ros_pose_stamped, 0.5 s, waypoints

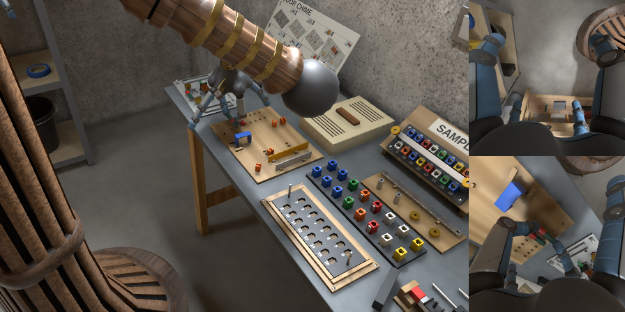R 536 -182 49, 0 0 -100, 46 89 0, 46, tips 0 -33 179, 133 0 168, 0 32 179, -132 0 168. L 293 654 277, 0 0 -100, 39 -92 0, 195, tips 0 110 179, 110 0 179, 0 -110 179, -110 0 179. Base. Camera -300 -780 788, 61 43 -66, 57 -82 0
right_pose: {position: {x: 0.5365, y: -0.1823, z: 0.0495}, orientation: {x: 0.237, y: 0.972, z: 0.001, w: 0.001}}
right_gripper: {position: 0.0459}
right_thumb: {thumb_x: 0.0000, thumb_y: -0.0334, thumb_z: 0.1789}
right_index: {index_x: 0.1333, index_y: 0.0002, index_z: 0.1676}
right_middle: {middle_x: 0.0000, middle_y: 0.0322, middle_z: 0.1788}
right_ring: {ring_x: -0.1321, ring_y: -0.0001, ring_z: 0.1677}
left_pose: {position: {x: 0.2928, y: 0.6536, z: 0.2772}, orientation: {x: -0.980, y: -0.197, z: 0.001, w: 0.001}}
left_gripper: {position: 0.1954}
left_thumb: {thumb_x: 0.0000, thumb_y: 0.1098, thumb_z: 0.1788}
left_index: {index_x: 0.1098, index_y: 0.0000, index_z: 0.1788}
left_middle: {middle_x: 0.0000, middle_y: -0.1098, middle_z: 0.1788}
left_ring: {ring_x: -0.1098, ring_y: 0.0000, ring_z: 0.1788}
base: {forward: 0.0000, left: 0.0000, turn_left: 0.000}

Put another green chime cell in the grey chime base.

right_pose: {position: {x: 0.5461, y: -0.1563, z: 0.0665}, orientation: {x: 0.237, y: 0.972, z: 0.001, w: 0.000}}
right_gripper: {position: 0.0314}
right_thumb: {thumb_x: 0.0000, thumb_y: -0.0301, thumb_z: 0.1775}
right_index: {index_x: 0.1320, index_y: 0.0002, index_z: 0.1685}
right_middle: {middle_x: 0.0000, middle_y: 0.0279, middle_z: 0.1770}
right_ring: {ring_x: -0.1318, ring_y: -0.0001, ring_z: 0.1677}
left_pose: {position: {x: 0.2928, y: 0.6533, z: 0.2773}, orientation: {x: -0.980, y: -0.197, z: 0.001, w: 0.001}}
